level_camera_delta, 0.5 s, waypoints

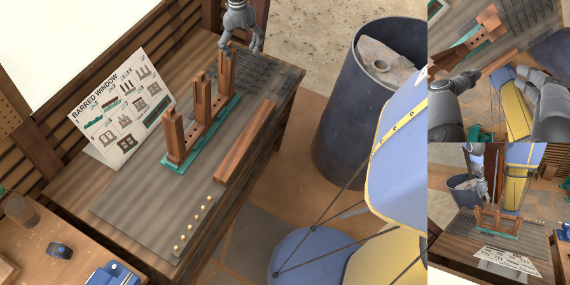R 103 861 971, 13 99 -7, 92 -10 38, 71, tips 0 -48 176, 15 46 178, -15 46 178. Base. Camera 1239, 0 83 56, 100 0 0

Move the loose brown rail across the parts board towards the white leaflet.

R524642398513568514501t500500500i500500500m500500500 B500500500
